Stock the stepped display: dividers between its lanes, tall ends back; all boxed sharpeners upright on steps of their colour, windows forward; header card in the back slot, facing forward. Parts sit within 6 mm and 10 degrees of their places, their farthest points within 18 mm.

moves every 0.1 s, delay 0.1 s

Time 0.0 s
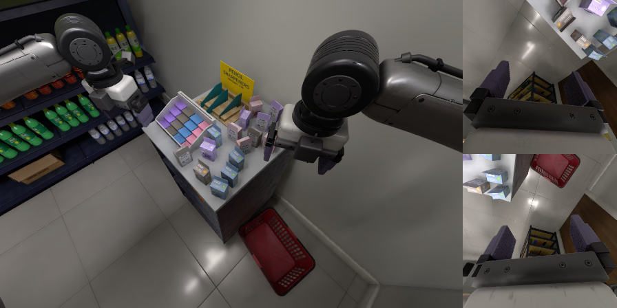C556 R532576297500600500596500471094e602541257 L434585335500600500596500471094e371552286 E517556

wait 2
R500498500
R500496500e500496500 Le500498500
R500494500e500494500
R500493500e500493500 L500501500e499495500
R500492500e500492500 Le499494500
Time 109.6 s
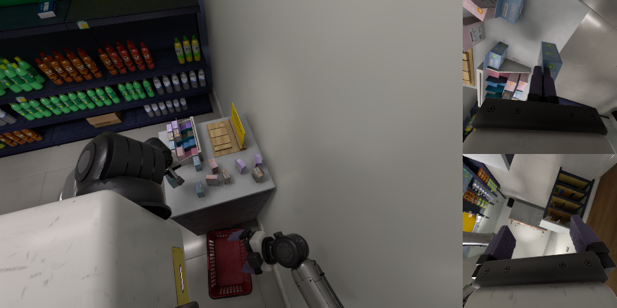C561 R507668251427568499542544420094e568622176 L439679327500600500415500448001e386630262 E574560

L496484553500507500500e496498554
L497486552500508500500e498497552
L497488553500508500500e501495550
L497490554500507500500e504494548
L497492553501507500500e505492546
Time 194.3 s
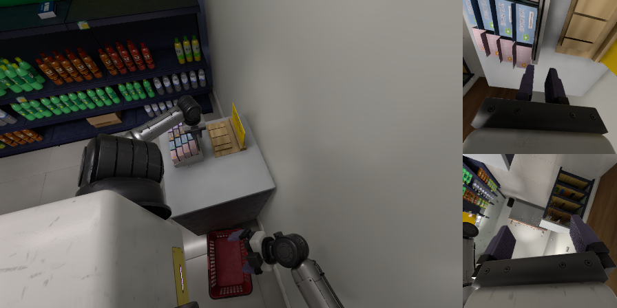C561 R507669251426568499542544420094e568622176 L463678374500600501596500528022e401634320 E574560

L545498533
L544500533
L544501532
L545502532
L544504532
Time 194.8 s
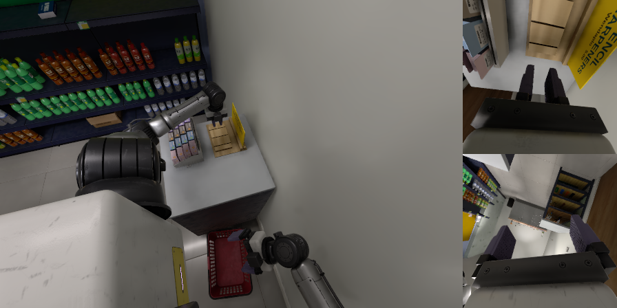C561 R507668251426568499542544420094e568622176 L486677392499600500596501528022e424635340 E574560

L542506531
L538507528
L529508521
L521508514
L512508507
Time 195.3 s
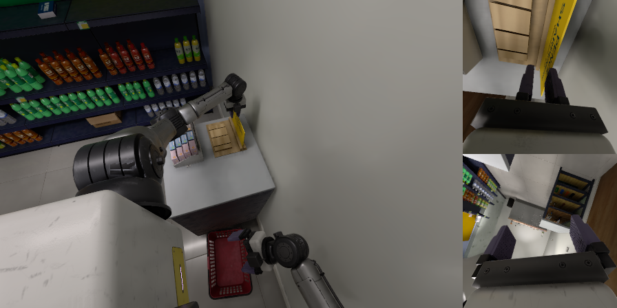C561 R507668251427568499542544420094e568622176 L507680407499600500596501528022e448632350 E574560

L505506503
L501504500
hold
hold
hold
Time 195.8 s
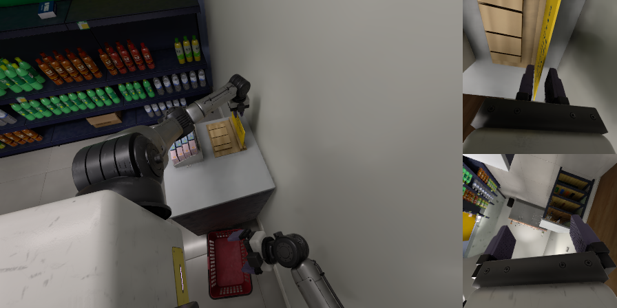C561 R507668251426568499542544420094e568622176 L510683409500600500596500528022e453631351 E574560

L500508500
L500517500499500500495
L500524500
L500525500
L500520500
